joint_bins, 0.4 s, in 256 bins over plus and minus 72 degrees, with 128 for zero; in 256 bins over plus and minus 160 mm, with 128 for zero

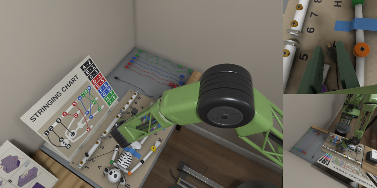R joints -12 49 98 -64 50 135, 936 23 47, 22 -66 -72, -95 -31 0, 22. Torso joints 548. Base. Camera 647 474 979, 28 -54 -80, -89 -46 0

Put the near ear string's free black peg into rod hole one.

128 131 128 126 129 132 54 128 128 128 128
